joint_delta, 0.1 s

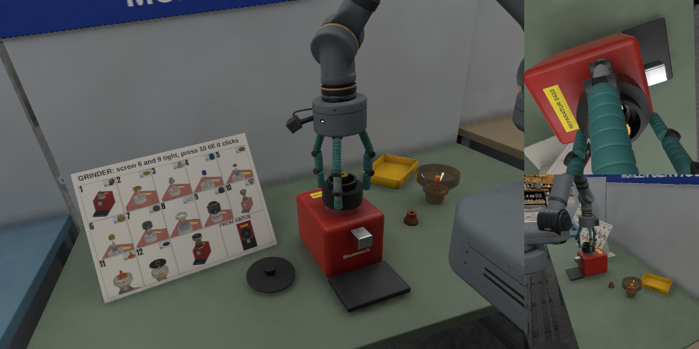R joints 18 -66 27 119 -10 41 100, 422 187 183, -1 -1 -100, -89 -45 1, 96. Torso joints 834. Base. Camera -139 465 542, 88 -18 -44, -25 -96 -12

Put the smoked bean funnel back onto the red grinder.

R493508469493487544487500 B500500500
